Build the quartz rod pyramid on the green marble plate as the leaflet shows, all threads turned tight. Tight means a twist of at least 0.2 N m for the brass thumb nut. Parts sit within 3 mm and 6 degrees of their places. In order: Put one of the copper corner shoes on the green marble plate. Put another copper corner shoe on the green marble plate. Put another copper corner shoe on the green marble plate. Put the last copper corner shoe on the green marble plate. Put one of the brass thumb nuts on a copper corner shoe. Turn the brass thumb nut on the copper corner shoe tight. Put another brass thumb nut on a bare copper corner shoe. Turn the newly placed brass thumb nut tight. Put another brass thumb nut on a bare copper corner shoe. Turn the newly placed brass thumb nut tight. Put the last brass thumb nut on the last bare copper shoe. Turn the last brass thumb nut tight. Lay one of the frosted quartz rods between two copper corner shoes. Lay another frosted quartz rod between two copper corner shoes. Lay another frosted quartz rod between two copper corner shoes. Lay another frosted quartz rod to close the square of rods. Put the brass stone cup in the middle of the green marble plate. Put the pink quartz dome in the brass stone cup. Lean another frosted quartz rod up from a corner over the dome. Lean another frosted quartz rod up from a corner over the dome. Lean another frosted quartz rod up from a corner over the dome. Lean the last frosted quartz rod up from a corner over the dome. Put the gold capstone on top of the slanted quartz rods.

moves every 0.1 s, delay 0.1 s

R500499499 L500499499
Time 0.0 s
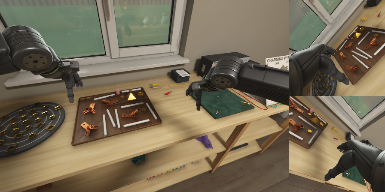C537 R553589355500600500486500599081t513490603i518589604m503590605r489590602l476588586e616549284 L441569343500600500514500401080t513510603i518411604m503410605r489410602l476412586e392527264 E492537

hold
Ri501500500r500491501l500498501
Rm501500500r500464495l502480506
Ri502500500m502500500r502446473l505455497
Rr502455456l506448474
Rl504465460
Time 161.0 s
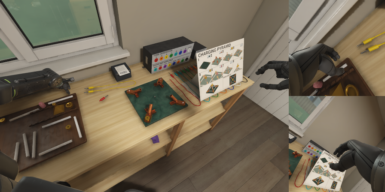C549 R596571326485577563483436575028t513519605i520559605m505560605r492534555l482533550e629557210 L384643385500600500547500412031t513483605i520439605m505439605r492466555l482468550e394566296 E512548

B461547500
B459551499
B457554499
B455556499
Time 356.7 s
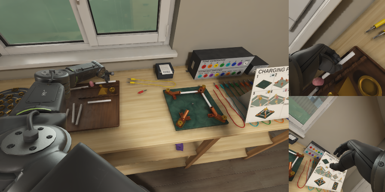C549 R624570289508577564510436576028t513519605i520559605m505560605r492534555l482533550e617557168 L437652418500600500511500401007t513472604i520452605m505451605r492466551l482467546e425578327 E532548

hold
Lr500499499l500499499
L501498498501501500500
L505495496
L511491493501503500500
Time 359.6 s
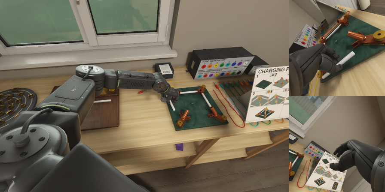C549 R624570289508577564510436576028t513519605i520559605m505560605r492534555l482533550e616557168 L545649364499600504402500478007t513472604i520452605m505451605r492465548l482466544e456580335 E532548

L525503487501509500500
L516502492
L508502495
hold
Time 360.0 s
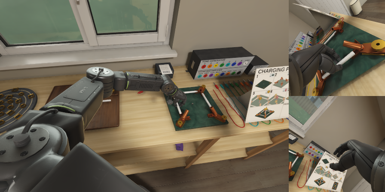C549 R624570289508577564510436576028t513519605i520559605m505560605r492534555l482533550e616557168 L552650361500600505401500486007t513472604i520452605m505451605r492465548l482466544e462582334 E532548

L500500499
hold
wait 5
L499501501503497500500
L501502501505495500500e503497501
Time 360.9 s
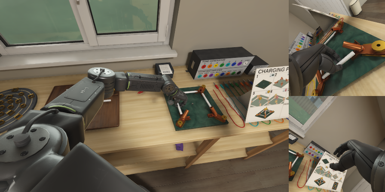C549 R624570289508577564510436576028t513519605i520559605m505560605r492534555l482533550e616557168 L552650361500600505401500486007t513472604i520452605m505451605r492465548l482466544e462582334 E532548

L501503501
L501504500
L500505500502499500500
L499506500
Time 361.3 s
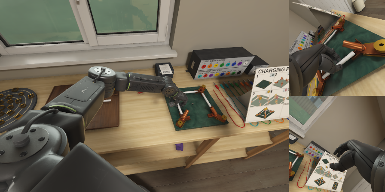C549 R624570289508577564510436576028t513519605i520559605m505560605r492534555l482533550e616557168 L552651362499600509402501482007t513472604i520452605m505451605r492465548l482466544e463581335 E532548

L499506500
L499505499
L499503499
hold
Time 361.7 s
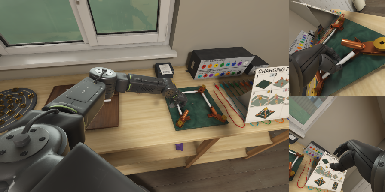C549 R624570289508577564510436576028t513519605i520559605m505560605r492534555l482533550e616557168 L552653362499600510402501481007t513472604i520452605m505451605r492465548l482466544e463582334 E532548

hold
hold
Lt500496499i500502500m500502499
L499499499t500501500i500501500m500501500
Li500499500m500499500
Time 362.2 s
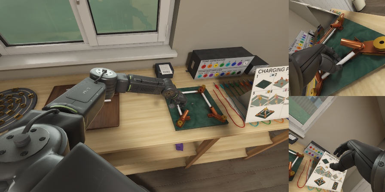C549 R624570289508577564510436576028t513519605i520559605m505560605r492534555l482533550e616557168 L552654362499600510402501481007t513472604i520452605m505451605r492465548l482466544e464583334 E532548

Lt500502500i500498500m500498500
Lt500502500i500497500m500497500
Lt500503500i500497500m500497500
Lt500503500i500495500m500495500r500501502l500501502
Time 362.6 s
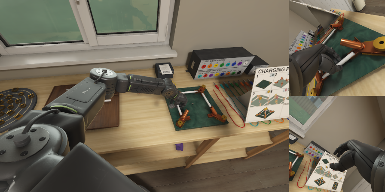C549 R624570289508577564510436576028t513519605i520559605m505560605r492534555l482533550e616557168 L553654362499600510402501481011t512473604i520450606m505449606r492465548l482466544e464583334 E532548

Lr500501504l501502502
Lr500501503l500501504
L499498499
L499492499r500500502l500500502
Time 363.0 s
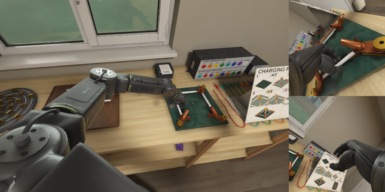C549 R624570289508577564510436576028t513519605i520559605m505560605r492534555l482533550e616557168 L553654362499600510402501481018t512476604i520445606m505445606r492466551l482468546e464583334 E532548

L496485499500499500500l500500501
L485481500500496500500l501500501
L470480501499491499500r500500502l501500501
L453483504499484498500l500500501
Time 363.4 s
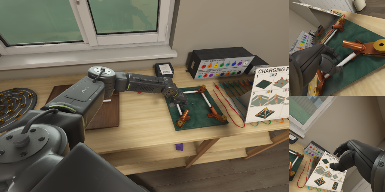C549 R624570289508577564510436576028t513519605i520559605m505560605r492534555l482533550e616557168 L550650362499600510402501479019t512476604i520445606m505444606r492466553l482467548e459580335 E532548

L440486506498479498500l500500501e443490497
L431490507498476498500r500500501l500500501
L428492508498475498500
L427494508499474498500
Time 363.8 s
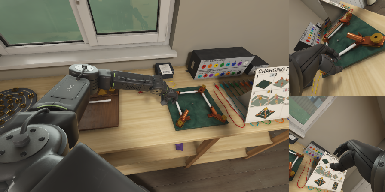C549 R624570289508576564510436576028t513519605i520559605m505560605r492534555l482533550e616557168 L536646363499600508407502462019t512476604i520445606m505444606r492466555l482467549e446578334 E532548

L427496509499474498500
L426497509499474498500
L426497509498474498500
L426498509498474498500
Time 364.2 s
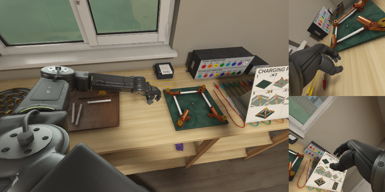C549 R624570289508576564510436576028t513519605i520559605m505560605r492534555l482533550e616557168 L514644366500600507422504438019t512476604i520445606m505444606r492466555l482467550e427577329 E532548

L427499508498473499500
L427499509498473499500
L427500509498473499500
L427500509499474499500
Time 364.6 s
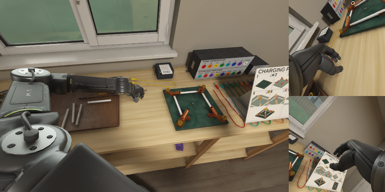C549 R624570289508577564510436576028t513519605i520559605m505560605r492534555l482533550e617557169 L491644369500600504442504418019t512476604i520445606m505444606r492466555l482467550e413573321 E532548

L427501509499474499500
L427501508499474500500
L427501509498474500500
L427502509498474500500
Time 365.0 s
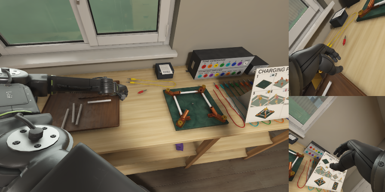C549 R624570289508577564510436576028t513519605i520559605m505560605r492534555l482533550e617557169 L466644372500600503471503404019t512476604i520445606m505444606r492466555l482467550e402565311 E532548

L428503509498474500500
L433503508499476500500
L440503507499478500500
L450503506499482500500
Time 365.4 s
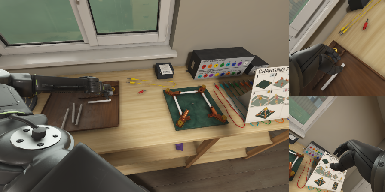C549 R624570289508577564510436576028t513519605i520559605m505560605r492534555l482533550e617557169 L447645375500600501494501400019t512476604i520445606m505444606r492466555l482467550e398562307 E532548

L460503504499486500500
L472504503500491500500
L482504501
L490502500
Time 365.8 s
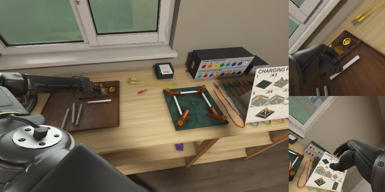C549 R624570289508577564510436576028t513519605i520559605m505560605r492534555l482533550e617557169 L432647377501600500512500401019t512476604i520445606m505444606r492466555l482467550e396559305 E532548

L495501500
hold
L499500499
hold
